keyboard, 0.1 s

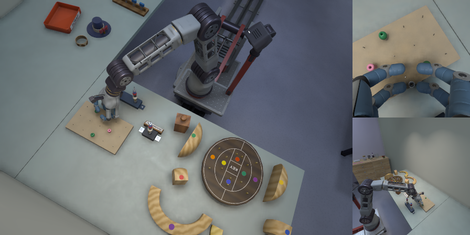R -204 944 424, -35 90 -24, -57 0 82, 18, tips 18 -17 131, 18 17 131, -18 16 131, -18 -17 131. Base. Camera 1781, 11 91 41, 99 -12 0

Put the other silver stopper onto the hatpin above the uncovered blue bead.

> f4 x1
